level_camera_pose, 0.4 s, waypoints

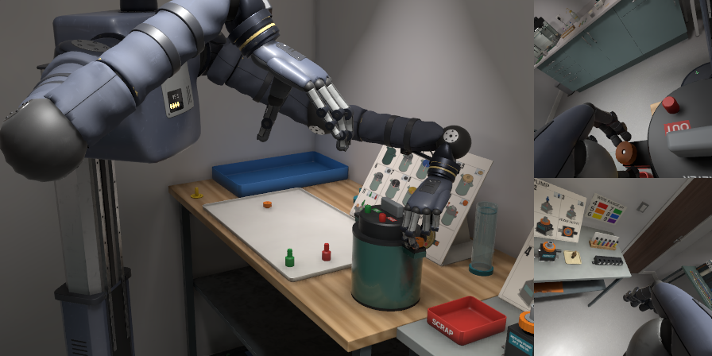R 48 217 863, 0 100 0, 95 0 -31, 96, tips 15 -12 123, 21 106 124, 4 106 125, -13 107 122, -28 104 102. L 317 543 1250, 0 100 0, 67 0 75, 33, tips 15 -23 124, 24 -71 126, 6 -71 125, -10 -40 66, -21 -39 60. Base. Camera 1578, 0 31 95, 100 1 0
R512554466500600500595500469096t500500500i500500500m500500500r500500500l500500500 L579636563500600500567500575033t500500500i500500500m500500500r500500500l500500500 B500500500

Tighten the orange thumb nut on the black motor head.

L579636563499600500499500600033l501500500
